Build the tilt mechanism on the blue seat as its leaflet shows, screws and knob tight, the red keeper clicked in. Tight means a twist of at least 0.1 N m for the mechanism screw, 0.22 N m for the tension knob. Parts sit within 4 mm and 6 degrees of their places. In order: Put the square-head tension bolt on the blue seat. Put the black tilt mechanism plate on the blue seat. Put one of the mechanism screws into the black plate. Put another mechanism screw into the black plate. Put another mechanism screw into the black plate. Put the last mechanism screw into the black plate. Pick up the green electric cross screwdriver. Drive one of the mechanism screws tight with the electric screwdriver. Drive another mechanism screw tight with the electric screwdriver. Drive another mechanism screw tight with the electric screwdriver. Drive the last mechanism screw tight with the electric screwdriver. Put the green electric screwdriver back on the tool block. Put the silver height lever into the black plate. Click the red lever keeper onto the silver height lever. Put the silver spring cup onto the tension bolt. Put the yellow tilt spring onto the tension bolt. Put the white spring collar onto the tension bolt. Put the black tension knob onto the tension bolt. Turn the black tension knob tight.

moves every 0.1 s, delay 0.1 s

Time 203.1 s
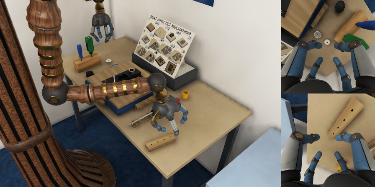C539 R536717462528596506468504595074t500452679i546500679m500546679r454500679e414654444 L437694644500600499411499454062t500541679i541501679m500459679r460500679e339598631

R487504536494473506500t500501501 L531535500501530499500
R487504536495473506500t500501501 L530535499501530499500
R487504537495473506500 L527535497501530499500
R487503539495473506500m500501500 L521536493501530500500
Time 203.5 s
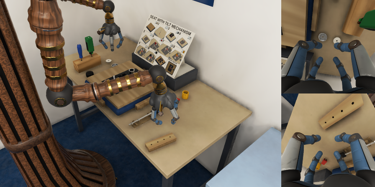C539 R530719478517598506432507573072t500454679i545500679m500545679r455500679e419655442 L451710644500600500400500498062t500541679i541501679m500459679r460500679e357600631

R486503540496473506500 L504537485501529500500e519508494
R485504541496473506500 L487535479501526499500e502508495
R484504542496473506500 L483528482501520499500
R485505541497475506500 L487521487500513499500
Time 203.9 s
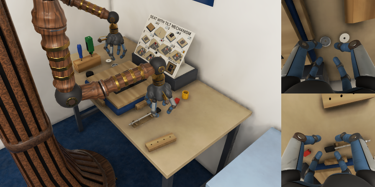C539 R523721497506600503408505538072t500454679i546500679m500546679r455500679e429656443 L451726638499600500408499538062t500541679i541501679m500459679r460500679e361604629

R490510529498482504500 L494512493
R495515515499489503500 L498503497500501500500
R498511504
hold
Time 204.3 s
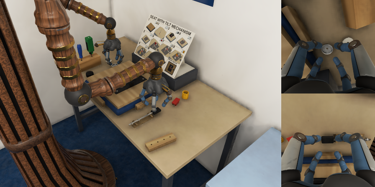C539 R519726508500600499401500514072t500454679i546500679m500546679r455500679e436656445 L449730636500600500411500546062t500541679i541501679m500459679r460500679e360605628

hold
hold
hold
hold
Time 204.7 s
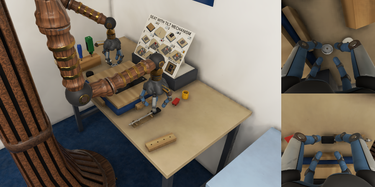C539 R519726508500600500401500515072t500454679i546500679m500546679r455500679e435656445 L449730636500600500411500545062t500541679i541501679m500459679r460500679e360605628

R501500499
R501500498
L500499498
hold
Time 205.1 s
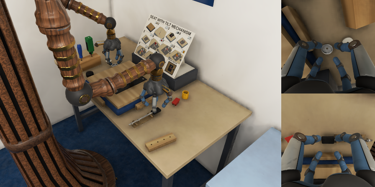C539 R519727507500600500401500515072t500454679i546500679m500546679r455500679e435656445 L449730636500600500411500545062t500541679i541501679m500459679r460500679e360605628

hold
hold
R502506496
R504514494 L500499499
R503518495
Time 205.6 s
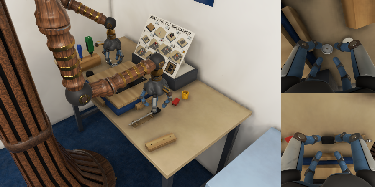C539 R520729507500600500401500515072t500454679i546500679m500546679r455500679e436656445 L449730635500600500411500545062t500541679i541501679m500459679r460500679e360605628

R501518497
R499515498
R499510499
R499505499
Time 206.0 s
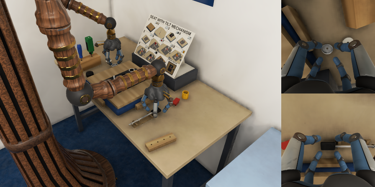C539 R520736506499600500401499515072t500454679i546500679m500546679r455500679e436656445 L449730635500600500411500545062t500541679i541501679m500459679r460500679e360605628

R500501499
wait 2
Rt500505500i495500500m500495500r505500500
hold
Rt500505500m500495500
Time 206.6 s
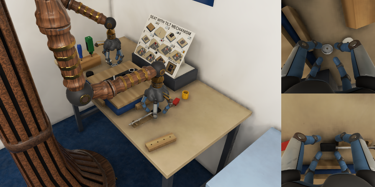C539 R520737506500600500401500515067t500457679i544500679m500544679r457500679e436656445 L449730635500600500411500545062t500541679i541501679m500459679r460500679e360605628

Rt500505500i495500500m500495500r505500500
Rt500505500i495500500m500495500r505500500
Rt500505500i495500500m500495500
Rt500505500i495500500m500495500r505500500
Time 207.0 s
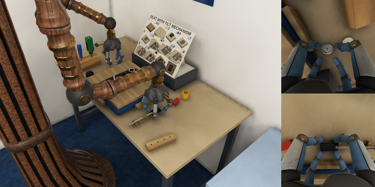C539 R520737506500600500401500515055t500463679i538500679m500538679r462500679e436656445 L449730636500600500411500545062t500541679i541501679m500459679r460500679e360605628

Rt500500499i495500500m500499500r505500500
Rt500499500i495500500r500499500
Rt500504498i497501498m501495498r504499498
Rt500511497i490501495m501487495r512499495
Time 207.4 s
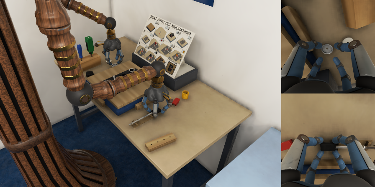C539 R520737506500600500401500515053t500464679i534499679m499537679r464500679e436656445 L449730635500600500411500545062t500541679i541501679m500459679r460500679e360605628

Rt500515494i483501491m501480491r520499491
Rt500515494i481501492m501478491r521499491
Ri483503492m503481492r519496491
Ri485505493m504484493r518493492
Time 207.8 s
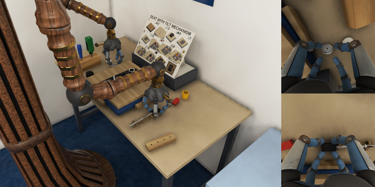C539 R520737506500600500401500515042t500469678i530496677m497531677r468504678e436656445 L449730636500600500411500545062t500541679i541501679m500459679r460500679e360605628

Ri485507494m505484493r518492492
Rm506484493r518491492
R500494499500501500500
R500485499500503500500i485508493r518490492
R498479501500510500500
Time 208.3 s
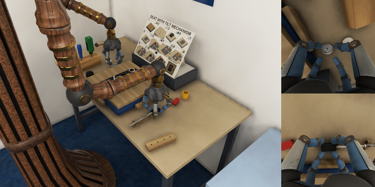C539 R520734506500600500401500517043t500469678i530497677m497531677r468504678e436656444 L449730636500600500411500545062t500541679i541501679m500459679r460500679e360605628

R496477503500519500500i485509492m507484492r518489491
R494477506500525500500
R492479509500528500500r518488491
R491481511500529501500i485510493m508484493r518487492
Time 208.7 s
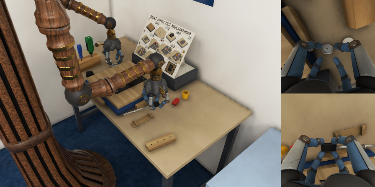C539 R518724509501600500413501550043t500469678i530497677m497531677r468504678e434656444 L449730635500600500411500545062t500541679i541501679m500459679r460500679e360605628

R492483510500529501500
R492483510500529501500
R491483510500529501500i485511492m509484492r518486491
R492482510500529500500
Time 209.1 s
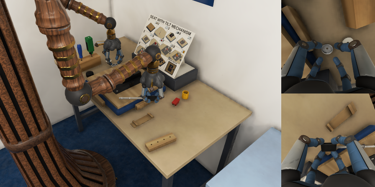C539 R514717514501600500444500583043t500469678i530497677m497531678r467503678e435656445 L449730636500600500411500545062t500541679i541501679m500459679r460500679e360605628

R492482509500529500500
R490484511501529501500i485512493m510484493
R488487514501529501500
R486491519501528501500
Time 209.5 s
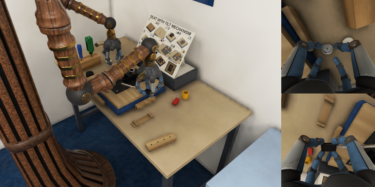C539 R510710520501600500485500599043t500469678i530497677m497532678r467503678e436655446 L449730635500600500411500545062t500541679i541501679m500459679r460500679e360605628

R482496523500525501500t499512494i485512492m511484492
R477499529500517501500
R472499535501508500500
R475503531t499512494i485513492m512484492
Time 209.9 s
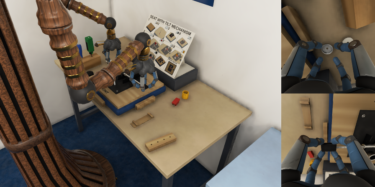C539 R500709533501600499512501599043t500469678i530497677m497532678r467503678e439655448 L449730636500600500411500545062t500541679i541501679m500459679r460500679e360605628

R484511519
R492512508501499501500
Rt499512494m513484492
hold
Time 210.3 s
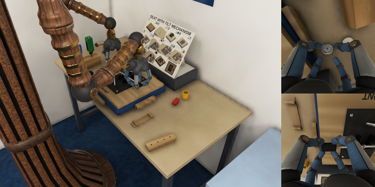C539 R495713539501600499511501599043t500469678i530498677m497532678r467503678e441655450 L449730636500600500411500545062t500541679i541501679m500459679r460500679e360605628

hold
hold
R500503498502501502500
R501506497504501504500
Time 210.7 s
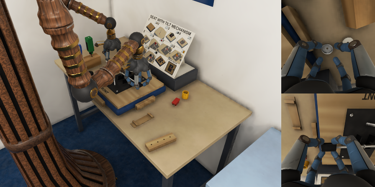C539 R495714538500600501512499599043t500469678i530498677m497532678r468503678e440655449 L449730636500600500411500545062t500541679i541501679m500459679r460500679e360605628

R501507496503500504500
R500507497
R499507498
R499507499
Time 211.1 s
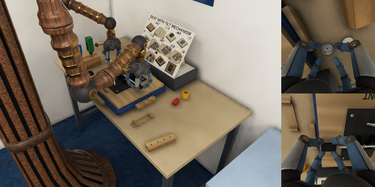C539 R495717538496600503512498599043t500469678i530498677m497532678r468503678e440655449 L449730635500600500411500545062t500541679i541501679m500459679r460500679e360605628

R500507499t499512495m514484492
R500507499t499512495
R500504498t499512494
Rt499512494
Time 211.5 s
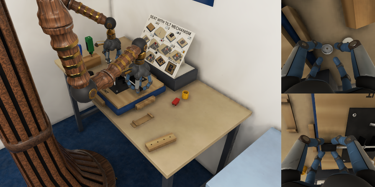C539 R495720538496600503512498599043t500469678i530498677m497532678r468503678e440655449 L449730636500600500411500545062t500541679i541501679m500459679r460500679e360605628

Rt499512494
Rt499512494
Rt499512494
Rt499512494
Rt499512495
R499499498t498512495
Rt498512495
Rt498512494
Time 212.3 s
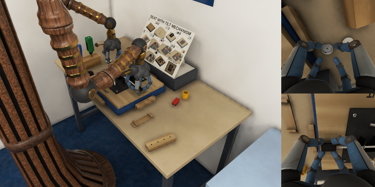C539 R495720538496600503513498599043t500469678i530498677m497532678r467503678e439655449 L449730636500600500411500545062t500541679i541501679m500459679r460500679e360605628

Rt498512494
Rt498512494
Rt499506497i492504496m504491496r509496496
Rt500500501i499500500m500499500r501500500
Rt500499500i501500500m500501500r499500500
Rt500498500i502501500m501501500r499499500
Rt500498500i503501500m502502500r498499500
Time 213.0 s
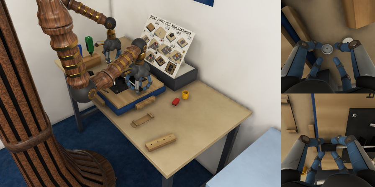C539 R495720538496600503512498599047t500467678i531497678m495534678r465505678e439655449 L449730636500600500411500545062t500541679i541501679m500459679r460500679e360605628

Rt500497500i503501500m502502500r498499500
Rt500491500i510502501m503508500r492497500
Rt500490500m504510500r492497500
Rt500494500m503507500r495497500
